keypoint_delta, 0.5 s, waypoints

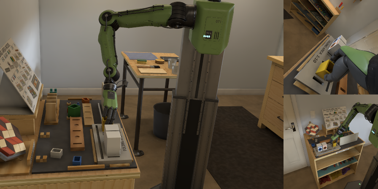R -107 619 1316, -19 98 -2, 24 3 -97, 41, tips 16 17 125, 21 72 125, 3 72 126, -10 40 66. Base. Camera 701, 3 34 94, 100 -8 0

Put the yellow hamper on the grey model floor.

R500500501499500503502500495t500497500i500502500m499502500r500500500 B500500500
